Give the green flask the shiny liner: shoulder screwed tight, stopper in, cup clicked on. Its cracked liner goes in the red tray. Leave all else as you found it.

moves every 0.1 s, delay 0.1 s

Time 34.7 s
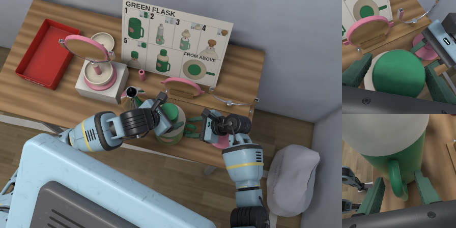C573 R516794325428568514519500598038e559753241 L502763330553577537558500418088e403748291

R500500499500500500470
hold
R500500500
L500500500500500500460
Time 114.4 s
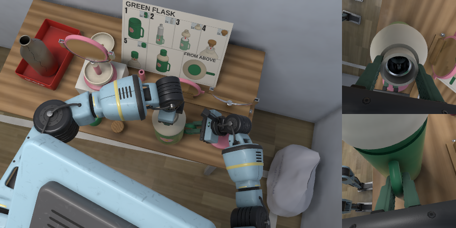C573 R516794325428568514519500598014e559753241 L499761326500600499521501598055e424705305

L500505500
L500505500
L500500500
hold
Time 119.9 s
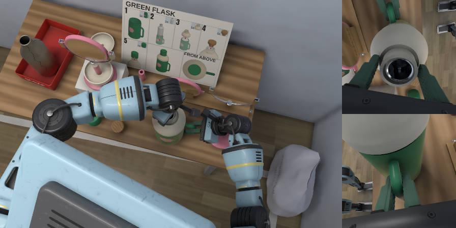C573 R516794325428568514519500598014e559753241 L498764326500600500448500415066e424702306

L500500500501448500500
L500500500501448499500
L500500500500448499500
L500500500500449499500
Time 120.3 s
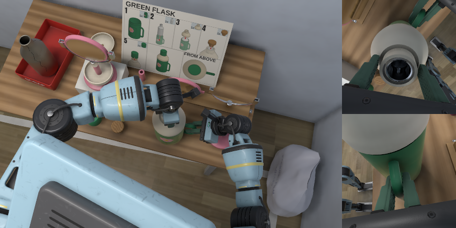C573 R516794325428568514519500598014e559753241 L498764326500600500524500403066e424703305

L500500499501448499500
L500500500501448500500
L500500500500450500500
L501500500500456499500
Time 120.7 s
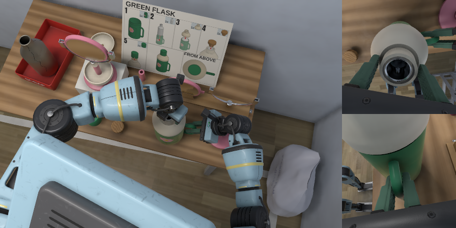C573 R516794325428568514519500598014e559753241 L498764326500600499590500456066e425704305

L500500500501467499500
L500500500501482500500
L500500500500494500500
hold
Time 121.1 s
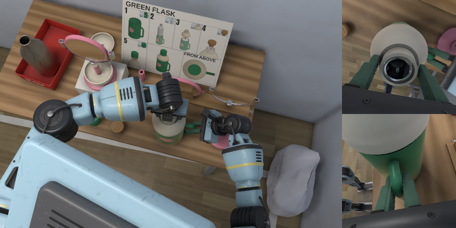C573 R516794325428568514519500598014e559753241 L499764326500600500599500486066e424704305

L500500500500500500460
L500500500500500500460
L500500500500500500460
L500500500500500500490
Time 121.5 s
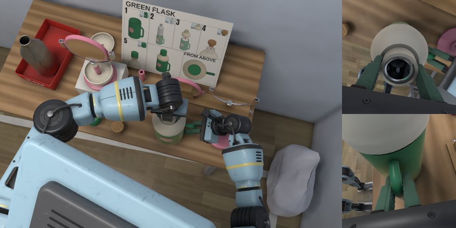C573 R516794325428568514519500598014e559753241 L498764326500600500599500486055e424704305

L501500500500502500490
L501500500500513500490
L500500500500527500500
L500500500499539501500
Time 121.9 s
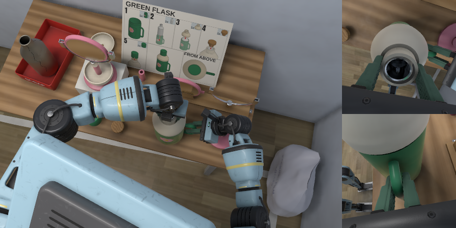C573 R516794325428568514519500598014e559753241 L498764326500600500596500473055e424704305

L500500500499547501500
L500500500499551501500
L500500500499552501500
L500500499499552502500
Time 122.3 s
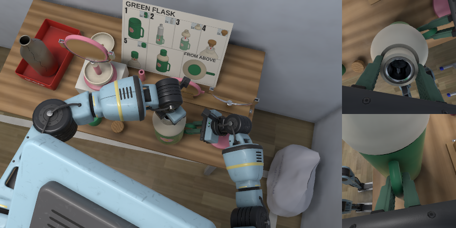C573 R516794325428568514519500598014e559753241 L499764326501600500555499416055e424704306

L500500499500551502500
L500500499500551502500
L500500500500552502500
L500500500500552501500
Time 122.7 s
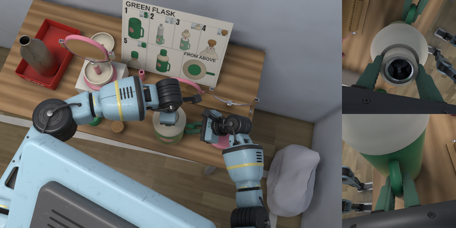C573 R516794325428568514519500598014e559753241 L499764326500600500471500404055e424703306

L500500500500552501500
L500500500500552501500
L500500500500552502500
L500500500500551502500
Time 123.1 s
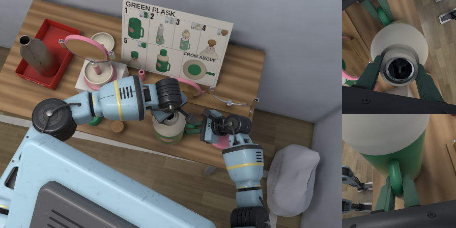C573 R516794325428568514519500598014e559753241 L499764326501600500412501453055e424702306

L500500500500551502500
L499500500500552502500
L499500500500553502500
L499500500500552502500
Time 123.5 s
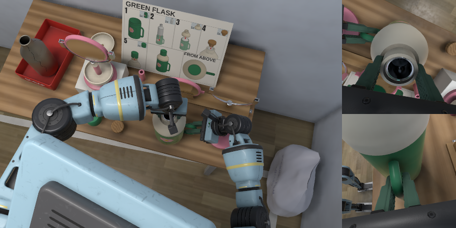C573 R516794325428568514519500598014e559753241 L499764326501600499404501529054e424702306

L499500500500550502500
L499500500501543502500
L499500500501534502500
L500500500501519502500
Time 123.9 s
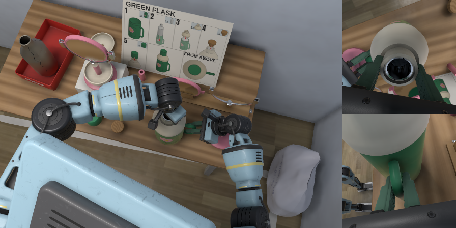C573 R516794325428568514518500598014e559753241 L499765326502600499437502578054e424702306

hold
hold
L499500500
L499500500501500502512
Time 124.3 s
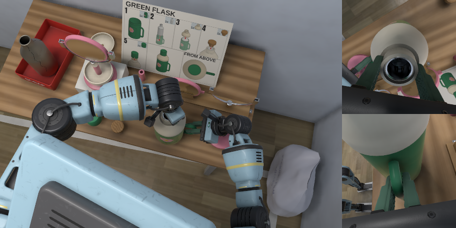C573 R516794325428568514519500598014e559753241 L499765326501600499445502584054e424702306

hold
hold
hold
L500500500500498500500
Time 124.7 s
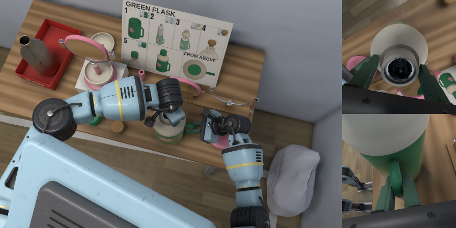C573 R516794325428568514519500598014e559753241 L499765326500600499445500584066e425702305

L500500500500487500500
L500500500501474500500
L500500500501461500500
L500500500501452499500
